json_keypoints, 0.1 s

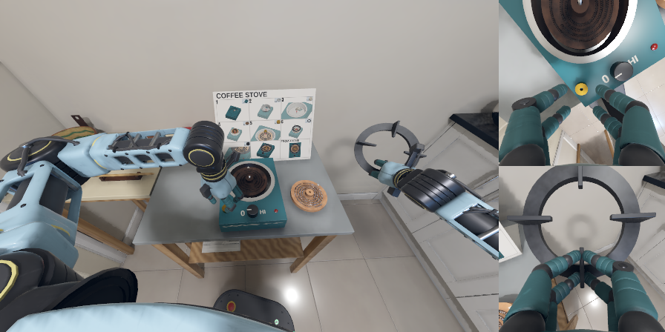R 579 -321 149, 81 -14 -58, -17 -99 0, 0, tips 19 -7 131, 19 7 130, -19 8 130, -19 -7 130. L 354 150 135, 6 -3 -100, -32 -95 0, 38, tips 18 27 131, 19 -28 131, -19 -25 131, -19 25 131. Base. Head 14 48. Camera 130 18 560, 65 16 -74, 24 -97 0
{"right": {"points": [482.3, -304.3, 218.2, 580.7, -310.7, 149.1, 577.3, -330.5, 149.1], "thumb": [18.7, -7.5, 130.7], "index": [18.6, 7.4, 130.1], "middle": [-18.6, 7.8, 130.0], "ring": [-18.6, -6.9, 130.1]}, "left": {"points": [346.5, 153.2, 254.9, 345.0, 122.4, 135.3, 363.5, 177.8, 135.1], "thumb": [18.3, 26.6, 130.8], "index": [18.6, -27.9, 130.9], "middle": [-18.6, -25.1, 131.2], "ring": [-18.6, 24.9, 131.4]}, "base": [0.0, 0.0, 0.000], "head": [0.245, 0.837]}

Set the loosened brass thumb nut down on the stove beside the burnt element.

{"right": {"points": [481.8, -304.0, 218.4, 580.7, -310.3, 149.9, 577.3, -330.4, 149.9], "thumb": [19.1, 21.6, 111.7], "index": [18.6, -36.2, 83.4], "middle": [-18.6, -35.1, 89.1], "ring": [-18.6, 35.6, 89.8]}, "left": {"points": [364.1, 148.8, 255.9, 384.9, 112.0, 140.2, 402.6, 165.1, 140.0], "thumb": [18.3, 25.7, 130.8], "index": [18.6, -26.0, 130.9], "middle": [-18.6, -26.1, 131.1], "ring": [-18.6, 25.8, 131.3]}}
